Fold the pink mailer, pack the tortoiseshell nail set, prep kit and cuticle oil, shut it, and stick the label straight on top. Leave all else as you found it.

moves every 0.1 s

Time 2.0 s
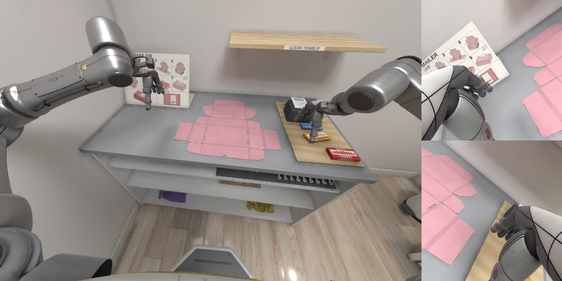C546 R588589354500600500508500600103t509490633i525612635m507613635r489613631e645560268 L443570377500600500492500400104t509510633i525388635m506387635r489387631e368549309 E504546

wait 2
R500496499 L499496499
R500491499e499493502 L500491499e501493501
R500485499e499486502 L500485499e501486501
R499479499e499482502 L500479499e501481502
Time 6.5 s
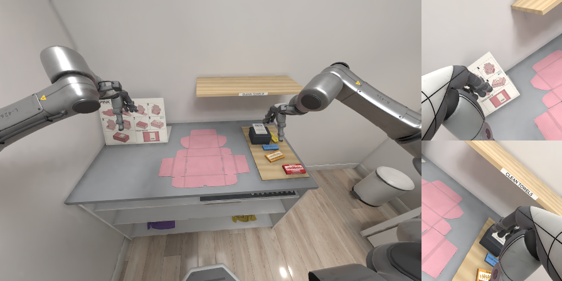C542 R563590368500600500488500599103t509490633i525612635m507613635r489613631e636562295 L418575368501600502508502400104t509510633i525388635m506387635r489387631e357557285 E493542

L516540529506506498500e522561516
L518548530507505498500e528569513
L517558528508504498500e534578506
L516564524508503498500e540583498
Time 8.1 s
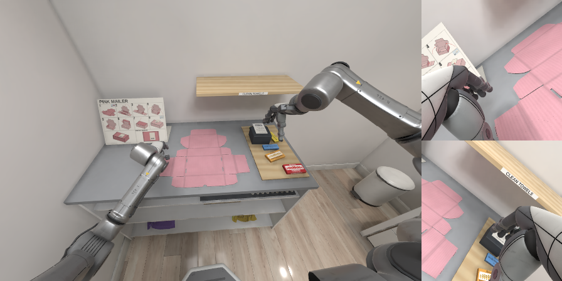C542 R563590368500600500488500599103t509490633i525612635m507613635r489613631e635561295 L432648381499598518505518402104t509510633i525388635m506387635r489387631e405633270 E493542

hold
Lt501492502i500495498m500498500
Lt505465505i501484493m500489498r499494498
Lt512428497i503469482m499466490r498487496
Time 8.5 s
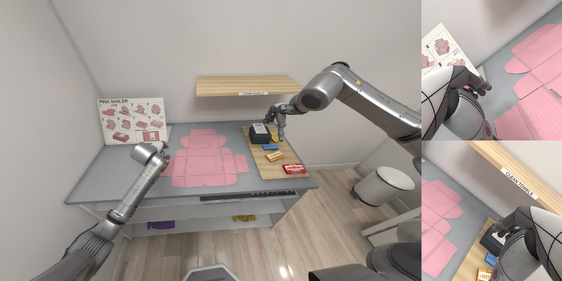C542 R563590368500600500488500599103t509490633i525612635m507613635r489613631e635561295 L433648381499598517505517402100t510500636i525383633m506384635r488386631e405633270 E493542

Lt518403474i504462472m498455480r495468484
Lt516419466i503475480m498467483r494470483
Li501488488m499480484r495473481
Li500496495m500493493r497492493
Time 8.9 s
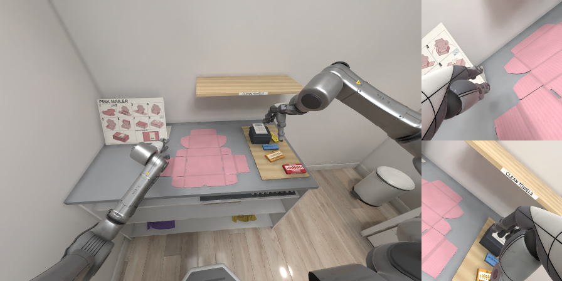C542 R563590368500600500488500599103t509490633i525612635m507613635r489613631e635561295 L433648381499598517505517402041t529400607i528349609m505339614r482348611e405633270 E493542

Lt502493493i501498497m500501501r499500499
Lt500502500i502508507m500544523r501522514
Lt499508499i503519515m501601508r505576515
Lt498515500i503521515m501612460r507606477
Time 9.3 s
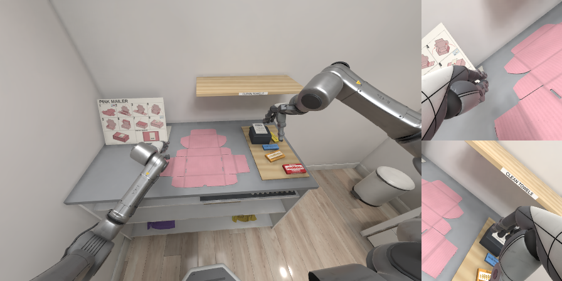C542 R563590368500600500488500599103t509490633i525612635m507613635r489613631e635561295 L433648381499598517505517402000t529401603i530365623m506410634r485398630e405633270 E493542

Li502518511m501574438r506586442
Lt498510501r503537439
Lt499506501
Lt500502499i500502500r500499491
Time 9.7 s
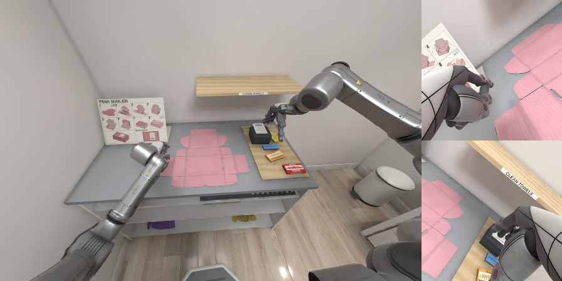C542 R563590368500600500488500599103t509490633i525612635m507613635r489613631e635561295 L433648381499598517505517402000t527413603i531381632m506457576r489460567e405633270 E493542

Lt500502500i500501499r500499496
R498500498500500501500 Lt500502500i499503500
R495501497499501503500 Lt500501500i500497498
R491504496497503506500 Li500496498m500500497
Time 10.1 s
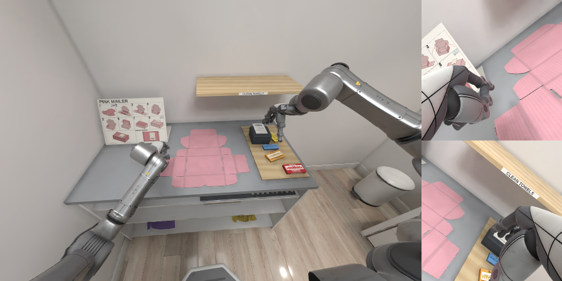C542 R562591368497600499490501599103t509490633i525612635m507613635r489613631e635562295 L433648381499598517505517402000t527415603i530386634m506458575r489459563e405633270 E493542

R486507495496505510500e498507502 Lt500500499i501495498
R481510494494506514500e497509502 Li501496498
R477512492492508517500e498511501 Lm500500497
R472513490489511521500e496514502
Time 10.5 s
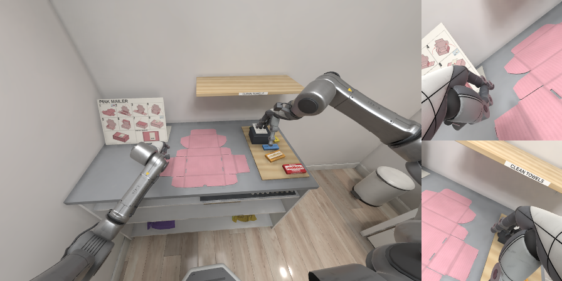C542 R553595365476597490499509600103t509490633i525612635m507613635r489613631e635565295 L433648381499598517505517402000t527415602i531385634m505458574r489459563e405633270 E493542

R469513489486514525500e496516501
R466513488483516528500e495520500 Lm501500497
R465512487480519530500e495522499 L499500499
R464510488476522531500e494524499
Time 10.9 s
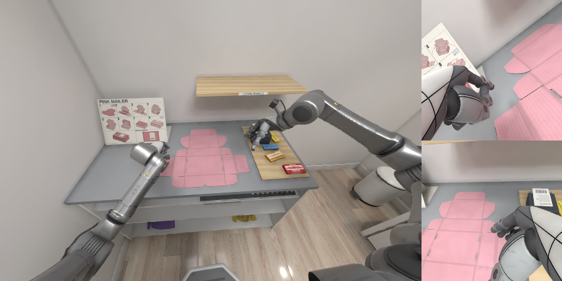C542 R537600360437574479513537592103t509490633i525612635m507613635r489613631e633572295 L433648381499598517505517402000t527415602i531386634m506457572r489459563e405633270 E493542

R464508489472525533500e493526498
R465505492468527534500e494526496
R468504494463529536500e493528494
R470499500459531538500e492529494 Lm500500497
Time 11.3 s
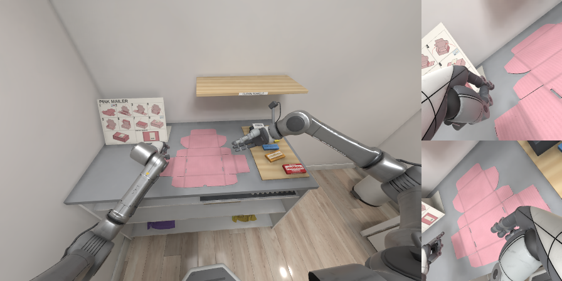C542 R522600358404524488513582556103t509490633i525612635m507613635r489613631e631583293 L433648381499598517505517402000t527415602i531386634m506457572r489459563e405633270 E493542

R471492507454532541500e490531494
R473480517450533546500e485532497
R477466531447534554500e481534499 Lm500500498
R487457545447534558500e477534502
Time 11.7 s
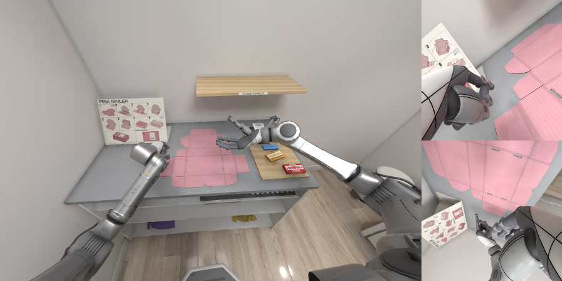C542 R513590367410470531468595499103t509490633i525612635m507613635r489613631e626595292 L433648381499598517505517402000t527415602i531386634m506457571r489459563e405633270 E493542

R501461554447533559500e474533504
R513475558446531558500e472531504 Lm500499498
R521495557445529557500e471530504
R523516552444528555500
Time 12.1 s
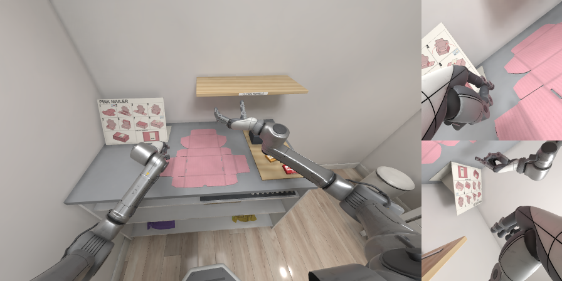C542 R521581397476475594403514479103t509490633i525612635m507613635r489613631e616607293 L433648381499598517505517402000t527415602i531386634m505456570r489459563e405633270 E493542

R521538544443527553500
R515555533444526550500
R508567519445525546500
R500570506447525540500
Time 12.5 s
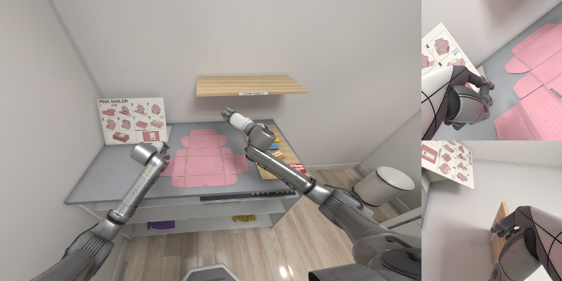C542 R528609409504548587420450532103t509490633i525612635m507613635r489613631e604616295 L433648381499598517505517402000t527415602i531386634m505456570r489459563e405633270 E493542

R495567496450524534500e470515507
R491559488454522527500e474509509
R490551481457521521500e477505511
R492542477461519515500e480502512
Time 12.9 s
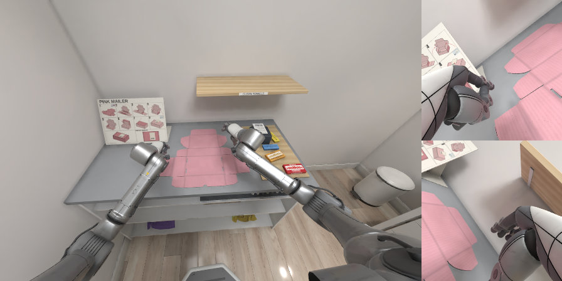C542 R524635402497592539456464582103t509490633i525612635m507613635r489613631e594621297 L433648381499598517505517402000t527415602i531386634m505456570r489459563e405633270 E493542

R498531477466516508500e485498513
R507520480471514503500e491493514
R517510484475512499500
R523502489480510497500
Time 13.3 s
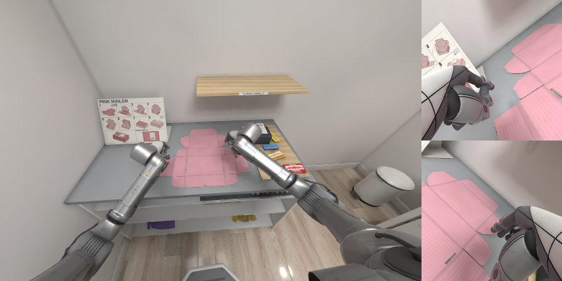C542 R528644393497600501475498597103t509490633i525612635m507613635r489613631e590620301 L433648381499598517505517402000t527415602i531386634m505456570r489459563e405633270 E493542

R526497492483508496500
R525493494487507495500
R522492495490505495500
R517492495492504496500
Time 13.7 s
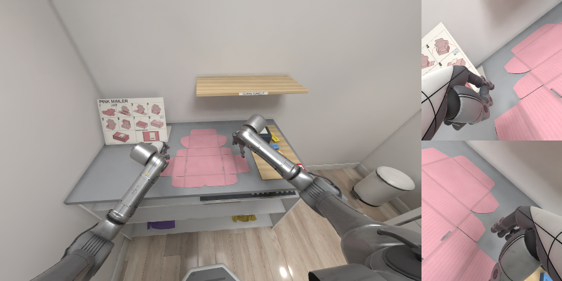C542 R538642389502599483485517597103t509490633i525612635m507613635r489613631e592615305 L433648381499598517505517402000t527415602i531386634m505456570r489459563e405633270 E493542

R512494496495502498500
R506496498497501499500
R502498499
R500498499500500499500
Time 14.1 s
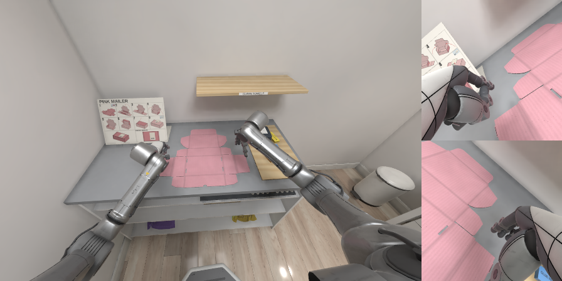C542 R540641389502598479486521597103t509490633i525612635m507613635r489613631e593613307 L433648381499598517505517402000t527415602i531386634m505456570r489459563e405633270 E493542

R500499499
hold
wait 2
R499498498
hold
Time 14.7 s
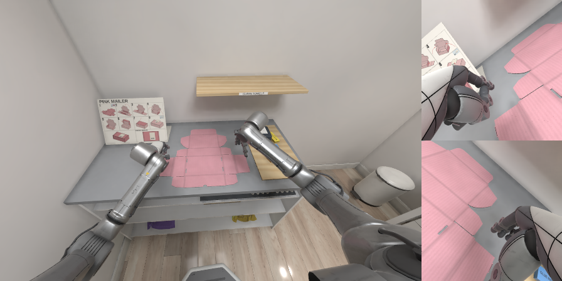C542 R540640389503598479486521597103t509490633i525612635m507613635r489613631e593613307 L433648381499598517505517402000t527415602i531386634m505456570r489459563e405633270 E493542

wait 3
Ri498500500m499490500r500496501
Ri495500500m498463491r499475499
Ri493500500m499441467r499439478
Ri494500499m501448450r500436450
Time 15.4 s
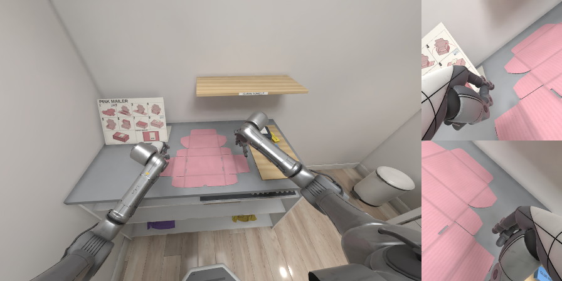C542 R540640389503598479486521597088t509490633i520612635m505576626r487584629e593613307 L433648381499598517505517402000t527415602i531386634m505456570r489459563e405633270 E493542

Rr502459444
Rr502489461
Rm501498492r501500485
Rm500499495r500500495
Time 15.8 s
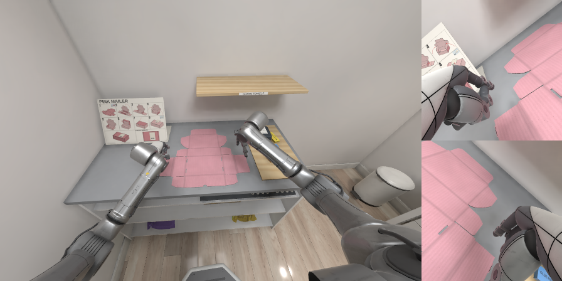C542 R540640389503598479486521597071t509490633i517608636m506548584r489544573e593613307 L433648381499598517505517402000t527415602i531386634m505456570r489459563e405633270 E493542

R500501500t500504501i499500500 L500501499
R500508503t501508501i499497500m500500498 L500508501
R499514505t502510501i500494500 L500514503
R499518506t500504501i500498501 L500518504
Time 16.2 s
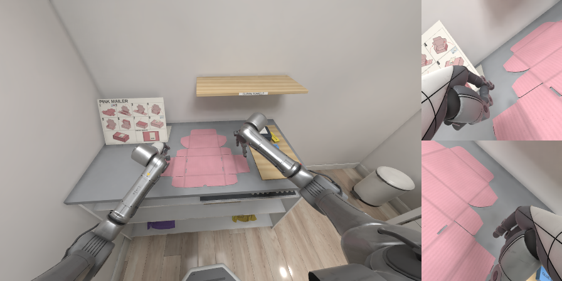C542 R540644390503598479486521597062t510497634i516604636m507547580r489543571e592614307 L433651382499599517505517402000t527415602i531386634m505456570r489459563e406633270 E493542

R499518507t500498499i500503499 L500518504
R499518507t500500499i500500499 L499517503
R499517507i500497499 L499517503
R499517506t501504500i500496500 L499517504
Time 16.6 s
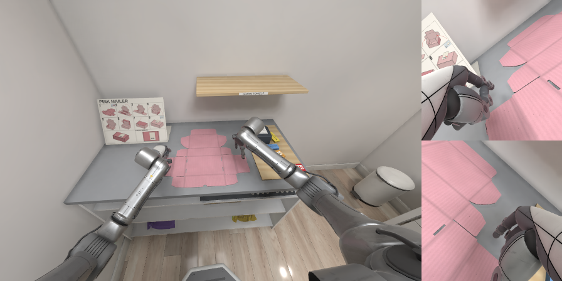C542 R540652393503598479486521597060t510498634i516603635m507547580r489543571e590615307 L433659384499599517505517402000t527415602i531386634m505456570r489459563e407634269 E493542

R499517507t500508501i500492501 L499518504
R500518507t500501500i500499500 L500518504
R500516506t500505500i500496500 L500515503
Rt500498500i500503500 L500508501
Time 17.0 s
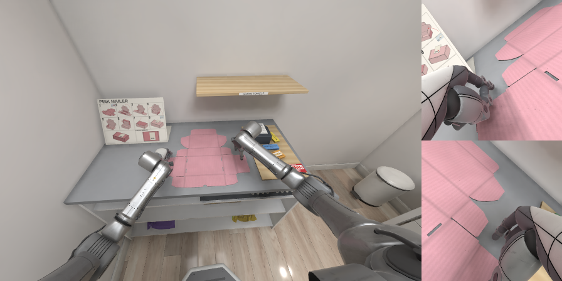C542 R540659396503598479486521597054t511503634i516599636m507547580r489543571e587616307 L433666386499599517505517402000t527415602i531386634m505456570r489459563e409635269 E493542

R499502500t500499500i500501500
hold
hold
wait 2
L499498499
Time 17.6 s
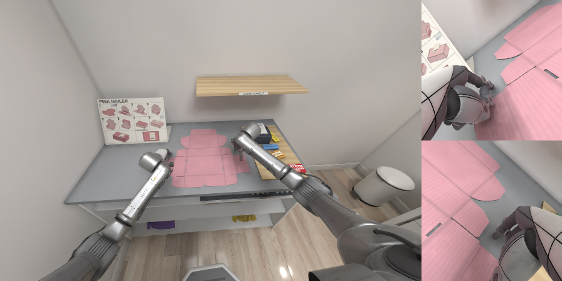C542 R539660397503598479486521597055t511502634i516600636m507547580r489543571e587616307 L433667386499598517505517402000t527415602i531386634m505456570r489459563e409635269 E493542

hold
hold
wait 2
R500500499 L500501499
R499501499 L500503498
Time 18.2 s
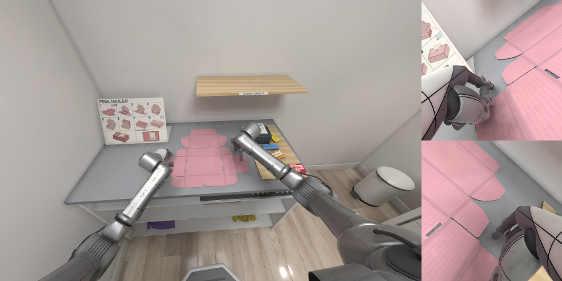C542 R540660397503598479486521597055t511502634i516600636m507547580r489543571e587616307 L432667386499598517505517402000t527415602i531386634m505456570r489459563e409635269 E493542

R499502499 L500503498
R500502499 L500503499
R500503499 L500503499
R500503499 L500504499
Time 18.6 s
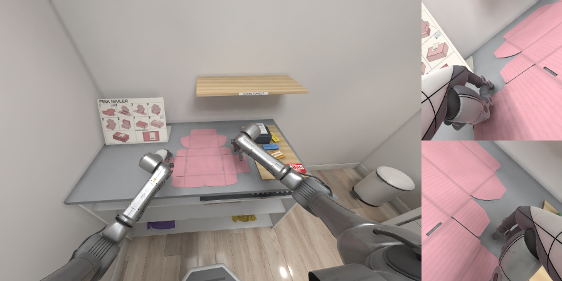C542 R539661397503598479486521597055t511502634i516600636m507547580r489543571e586617307 L432668386499598518505518402000t527415602i531386634m505456570r489459563e410636268 E493542

R500503499 L500504499i500496497
R500503499 L499505499i500496497
R500505499 L499506499i501495496
R500500500500500500500 L500500500500500500500
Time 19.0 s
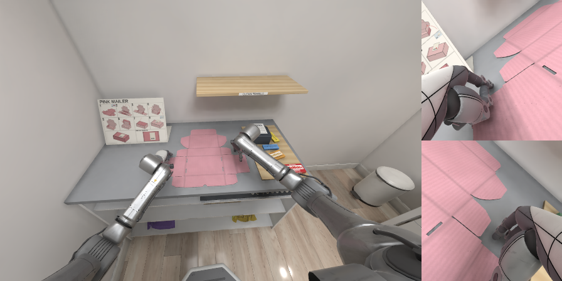C542 R539662398503598480486520597055t511502634i516599636m507547580r489543571e586617307 L432669386499598519505519402000t527415602i531382633m505456570r489459563e410636268 E493542

R500499499499500500500 L500498501499500500500i500497496
Ri500501500 Li500498496
L500498499i500501500
Li500503502
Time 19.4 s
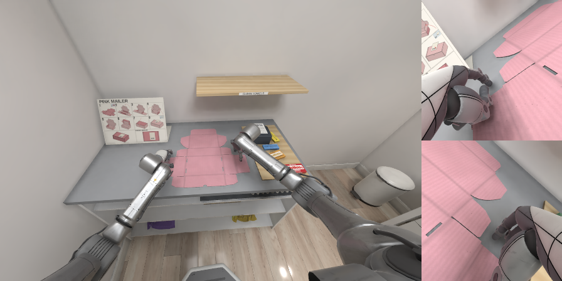C542 R539662397503598480486520597055t511502634i516599636m507547580r489543571e586617306 L432669386499598518505518402000t527415602i531379628m505456570r489459563e410636268 E493542

Ri500502500 Li500501502
Li500502502
R500500495 L500500495499500501500i500500501
R501501490499500500500i500501499 L500501491
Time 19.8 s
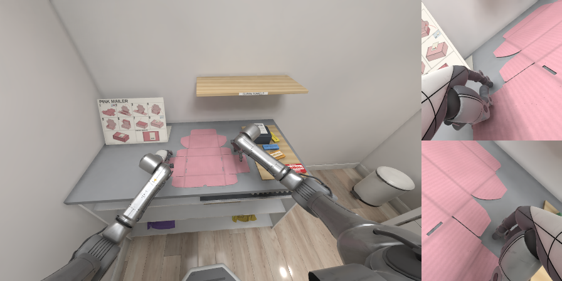C542 R539662396503598480486520597056t511502634i516601636m507547580r489543571e586617306 L432669385499598518505518402000t527415602i531381631m505456570r489459563e410636268 E493542

R501501486 L501501487
R501501484 L501500485
R501500479 L501500479
R502500473i500498501 L501500473i500503501
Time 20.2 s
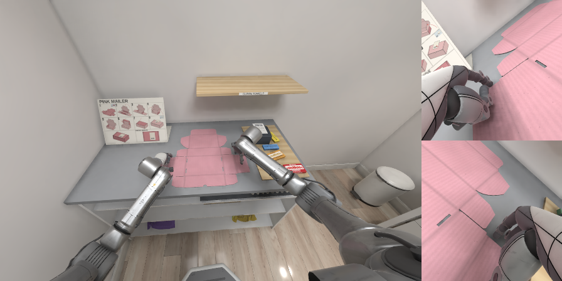C542 R540662390503598480486521597056t511502634i516602635m507547580r489543571e589620302 L433669379498598518505518402000t527415602i531379630m505456570r489459563e409638262 E493542

R502500470i500497501 L502500469499499500500
R502500469i500496501 L502500468
R502500469 L503500469i499503501
R502500469 L502500469i499503501
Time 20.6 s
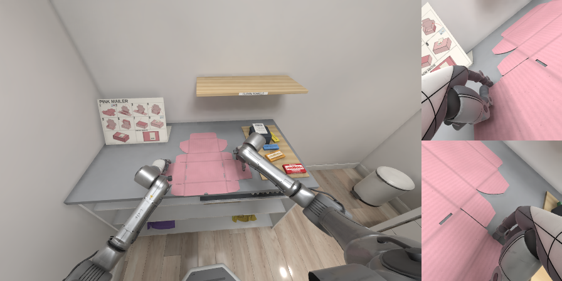C542 R540662379503598480486520597056t511502634i516601635m507547580r489543571e594624294 L433669367498598517506517402000t527415602i531380631m505456570r489459563e408641251 E493542

R501500469i500497501 L502500469
R501500469 L502500469i499503501
R502500469i501497500 L502500469i500503501e497503476
R502500470 L502500469e496502475
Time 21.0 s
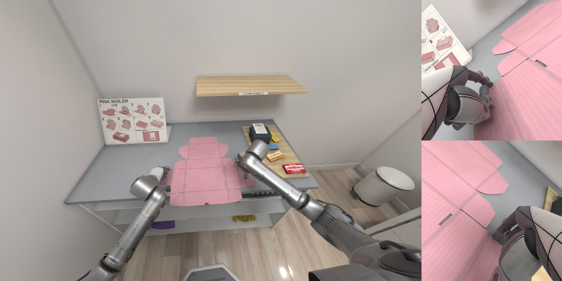C542 R541662366503598480486520597055t511502634i516599636m507547580r489543571e598627285 L434669355498598517506517402000t527415602i531381631m505456570r489459563e408643240 E493542

R501500476 L502500475e498501480
R501500483 L501500483e500501487
R500500491i500501500 L501501491e500500495
Le499500499
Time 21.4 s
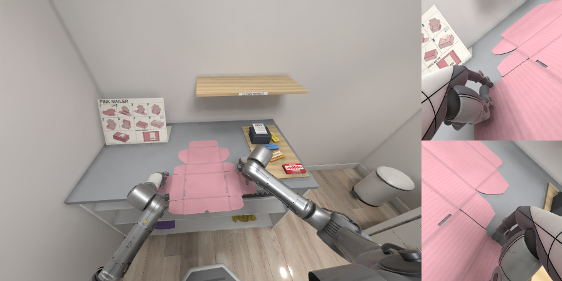C542 R541662359503598479486521597054t511502634i517598635m507547580r489543571e600628280 L435669347498599517506517402000t527415602i531382631m505456570r489459563e407644234 E493542

Ri500501500 L500500499
R500500499
R500499499i500498500 L500499500
R500495506500499500500t501503500i500495499 L500491502
R499489514t501507498i500491495 L501480503
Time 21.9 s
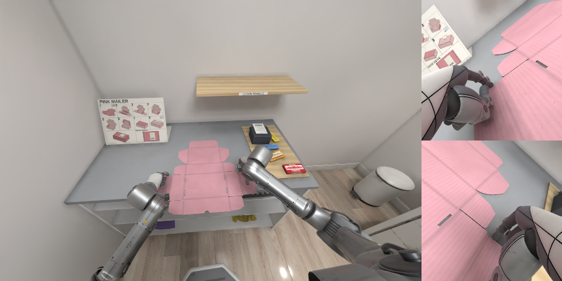C542 R541662359503598479486521597054t511502634i516598635m507547580r489543571e600628281 L435669347498599517506517402000t527415602i531382631m505456570r489459563e407644234 E493542

R498485521500499500500t502510495i500490492 L508478494498503500500i500499500
R496484523499499500500t503511492i500490490 L516483480496507501500
R492488528498499499500t502510490i500490493 L522490469495511501500i500498499
R486492533497498499500t502510493i500496496 L523493466495512501500
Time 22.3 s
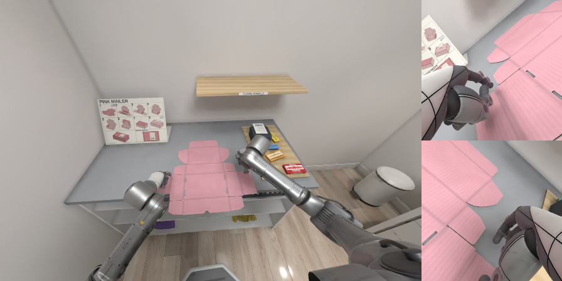C542 R540656370504597477485523596033t514516626i516583625m507547580r489543571e597624291 L440661341498599513497513401000t527415602i531382631m505456570r489459563e405643234 E493542

R481496537497498499500t501503497i500496499 L524496465494513501500
R481497538497498499500t500501499 L524496466494513501500
R481498537497498499500t500499499 L524496466494513500500
R481498537496498499500t500501499 L524496466493513500500e492497497
